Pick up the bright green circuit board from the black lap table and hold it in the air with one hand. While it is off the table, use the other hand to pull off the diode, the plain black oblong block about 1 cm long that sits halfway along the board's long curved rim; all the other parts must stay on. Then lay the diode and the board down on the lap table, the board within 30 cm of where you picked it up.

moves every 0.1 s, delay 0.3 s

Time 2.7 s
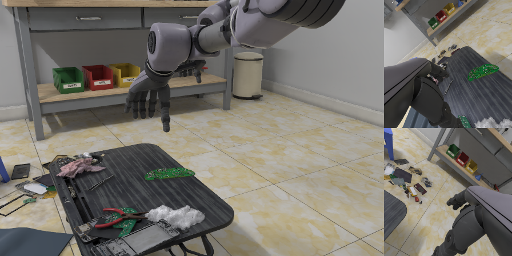C520 R502561557500600500452500587096t515488623i526605624m505606625r484606622l460602603e579470506 L481567453500600500548500412096t515512623i526395624m505394625r484394622l460398603e537494369

hold
Rm500498500
Rm500481499r501490501l500498501
Rm500456485r504458494l505476507
Rm500445462r505437467l511447495
Ri500499500m500459456r503449447l512440467
Rm500483469r501478457l507462454
Rr500496479l501490466
Ri500501500m500499494r500499493l499502485
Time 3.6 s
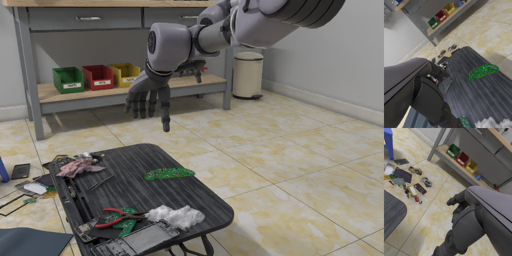C520 R502561557500600500452500587076t515488623i526605624m505552599r489550602l469560606e579470506 L481567453500600500548500413096t515512623i526395624m505394625r484394622l460398603e537494369

Rm500500496r500500495l500501494
Rm500500497r500501497
R500500502501501501500
R501500505502502502500l500500499
R502501507503503503500
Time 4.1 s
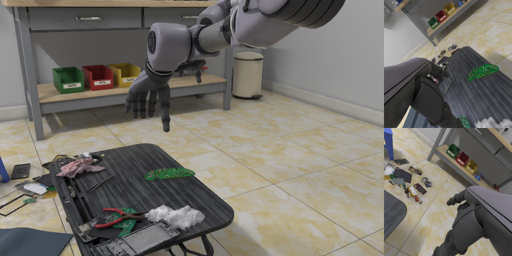C520 R502561557500600500452500587072t515488623i526605624m505544575r489539567l473538561e579470506 L481567453500600500548500413096t515512623i526395624m505394625r484394622l460398603e537494369

R503502510504504504500
R503501513505504506500
R503500516506505508500
R505501516506505509500
R506500517507506510500
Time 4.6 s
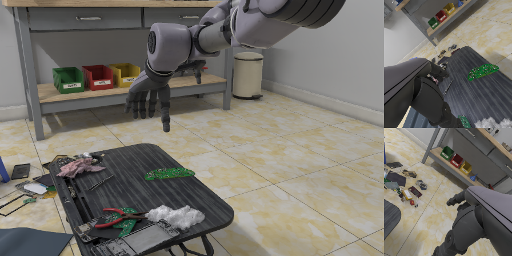C520 R503562561495600505456493590072t515488623i526605625m505544575r489540566l473538560e580471506 L481567453500600500548500413096t515512623i526395624m505394625r484394622l460398603e537494369

R506499518507505512500
R506498518507504514500
R507498517507503514500
R508498516506502515500
R508497512505501516500
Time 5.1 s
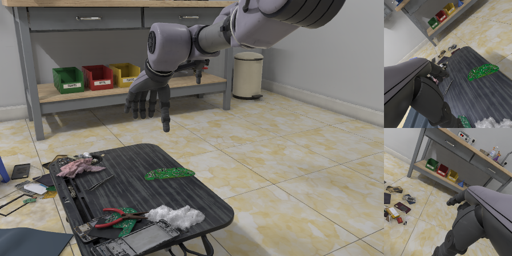C520 R504561570479596517467477591072t515488623i526605625m505544575r489540566l473538560e583476505 L481567453500600500548500413096t515512623i526395624m505394625r484394622l460398603e537494369

R509497509504499517500
R511499504502496517500
R512500500499494516500e515515492
R512501496496493515500e514514490
R511502492493492514500e514514490
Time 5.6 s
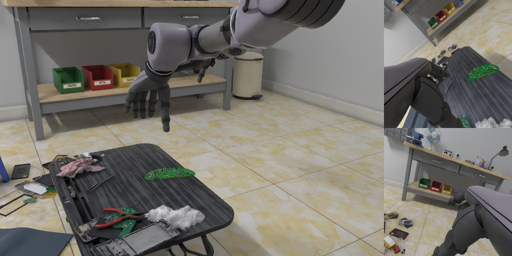C520 R508560578451583526478459589072t515488623i526605625m505544575r489540566l473538560e589482502 L481567453500600500548500413096t515512623i526395624m505394625r484394622l460398603e537494369

R513505486490490512500e515515489
R514507482488490509500
R518510479484490505500
R521513478481491502500
R525516477479493499500
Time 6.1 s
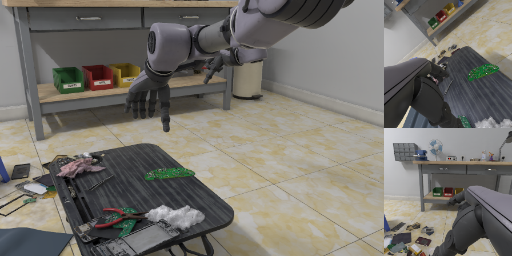C520 R513561573429570507474464590072t515488623i526605625m505544575r489540566l473538560e597490498 L481567453500600500548500413096t515512623i526395624m505394625r484394622l460398603e537494368

R530518478477496495500
R535519480476499491500
R540520481475502487500
R544520483476506485500
R547519486478510482500
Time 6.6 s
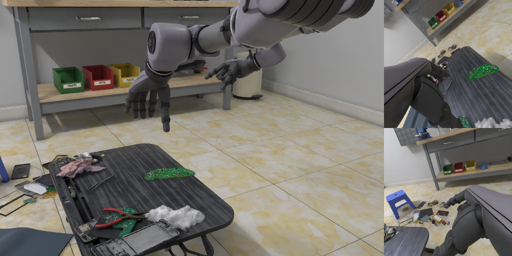C520 R527569559431567473463500593072t515488623i526605625m505544575r489540566l473538560e605496491 L481567453500600500548500413096t515512623i526395624m505394625r484394622l460398603e537494368

R551518488479514480500
R553514491482517478500
R555511494485519477500
R556507496488523477500
R557503498491525477500
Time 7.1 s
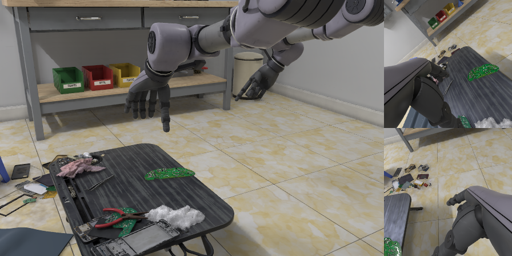C520 R550578551444570455483543588072t515488623i526605625m505544575r489540566l473538560e612500483 L481567453500600500548500413096t515512623i526395624m505394625r484394622l460398603e537494368

R556499499494526477500
R555495500497526477500
R552492500500526478500
R549489499503525480500
R543488497505523482500
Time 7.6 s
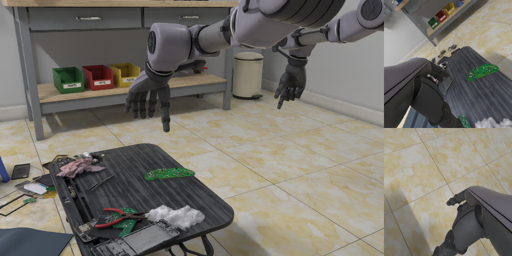C520 R584581549459583463545554571072t515488623i526605625m505544575r489540566l473538560e620503476 L481567453500600500548500412096t515512623i526395624m505394625r484394622l460398603e537494368

R540487494506522482500
R535487492506520483500
R530488490507518485500
R525490487507516487500
R519492486506513490500
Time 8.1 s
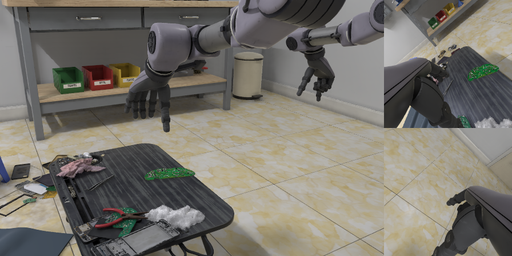C520 R607576549476595482584530546072t515488623i526605625m505544575r489540566l473538560e625505470 L481567453500600500548500413096t515512623i526395624m505394625r484394622l460398603e537494368

R514494487504509492500
R510494490504507493500
R507496493503505495500
R504498495502503497500
hold
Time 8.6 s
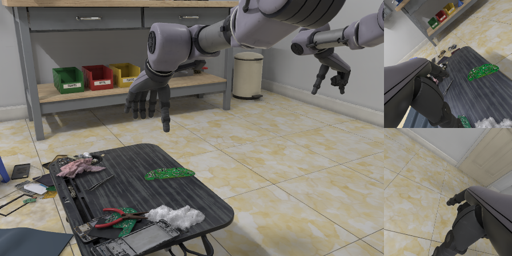C520 R621570543495600498597505523072t515488623i526605625m505544575r489540566l473538560e626505463 L481567453500600500548500413096t515512623i526395624m505394625r484394622l460398603e537494368

R500500499
R500500500
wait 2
B500500502
B500499507
B500497515
B501495522
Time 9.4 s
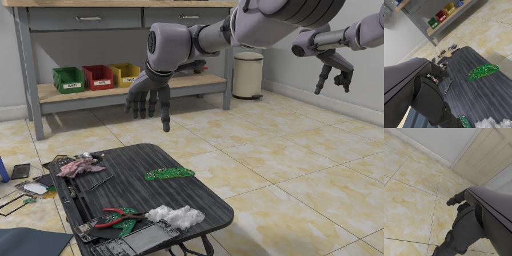C520 R623569541500600501598500518072t515488623i526605625m505544575r489540566l473538560e626505460 L481567453500600500548500413096t515512623i526395624m505394625r484394622l460398603e537494369

B501494529
B501493535
B501492542
B502491547
B502489554
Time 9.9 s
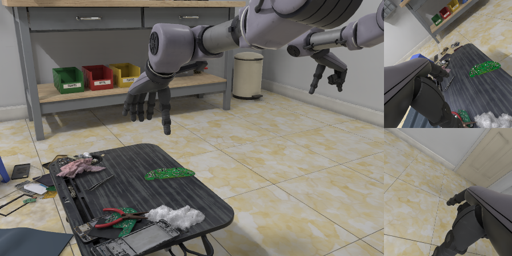C520 R618569544500600501597500525072t515488623i526605625m505544575r489540566l473538560e625505464 L482567447500600500554500416096t515512623i526395624m505394625r484394622l460398603e542494366

B502488559
B502488564
B503487568
B503486573
B503485577
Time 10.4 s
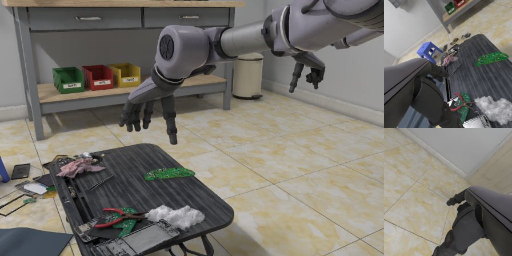C520 R600569550500600501591500542072t515488623i526605625m505544575r489540566l473538560e622505473 L484567430500600500569500427096t515512623i526395624m505394625r484394622l460398603e559494362

B503485578
B503484582
B503484584
B503484584
B503483586
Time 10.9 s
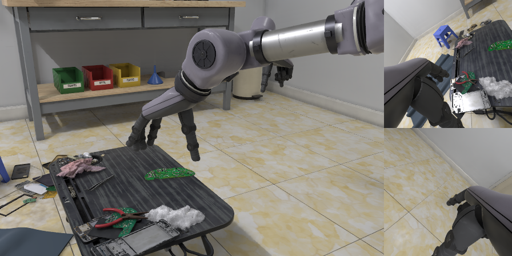C520 R573569554500600501576500565072t515488623i526605625m505544575r489540566l473538560e615505485 L494567406500600500586500448096t515512623i526395624m505394625r484394622l460398603e584494361

B503483585
B504483584
B504484583
B503484583
B503485578
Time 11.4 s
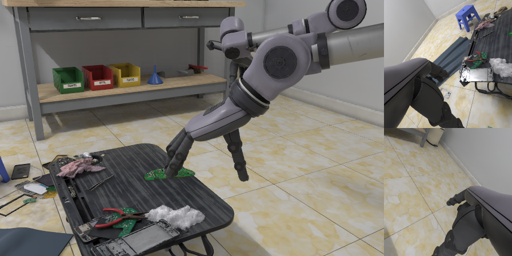C520 R541569548500600501551500586072t515488623i526605625m505544575r489540566l473538560e603505496 L513567383500600500598500478096t515512623i526395624m505394625r484394622l460398603e612494368

B503485576
B503486574
B502487570
B502487567
B502488561
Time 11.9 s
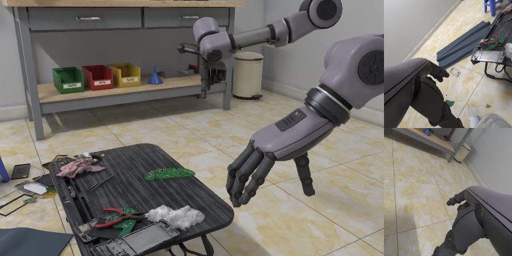C520 R514569533500600501523500597072t515488623i526605625m505544575r489540566l473538560e588505503 L536567368500600500600500508096t515512623i526395624m505394625r484394622l460398603e636494383

B502489555
B502490549
B502491543
B501493538
B501494532
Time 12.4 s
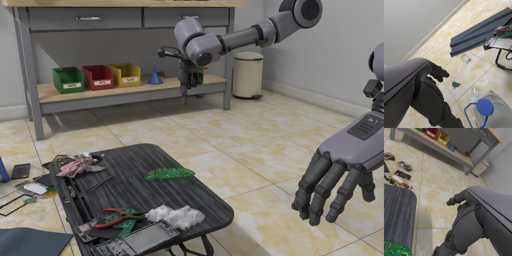C520 R497569517499600500499500600072t515488623i526605625m505544575r489540566l473538560e576505505 L558567361500600500595500532096t515512623i526395624m505394625r484394622l460398603e651494400

B501495524
B500497517
B500498510
hold
hold
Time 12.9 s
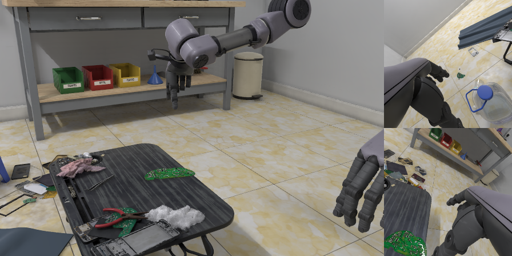C520 R489569506499600500486500599072t515488623i526605625m505544575r489540566l473538560e569505504 L570567360500600500590500544096t515512623i526395624m505394625r484394622l460398603e657494411

hold
hold
hold
R500501500t500502501i500498501 L496498502503497501500t500498501i500502501m500502500r500502500l500502501
R500502500t500505501i499494501 L492495505507493503500t500495501i499505501m500506500r501506500l501504502
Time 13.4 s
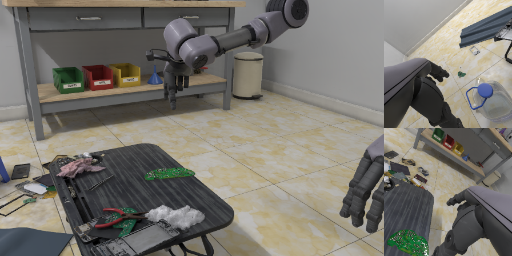C520 R488569504499600500485500599072t515488623i526605625m505544575r489540566l473538560e568505504 L571567360500600500589500546096t515512623i526395624m505394625r484394622l460398603e657494412

R500503500t500509501i499491501 L486493508512488505500t500491501i499509501m500509500r501509500l501506503
R500503500t500507501i500494500 L483491509516485506500t500490501i499510500m500511500r501510500l501506503
R500504501i500496500 L480489511518483506500t500490500i499510500m500511500r501510500l501506503
R500504500i500497500 L479489512519482506500t500490500i499510500m500511500r501510500l502507503
R500505501 L478489514521481507500t500489500i499510500m500510500r501511500l502508502
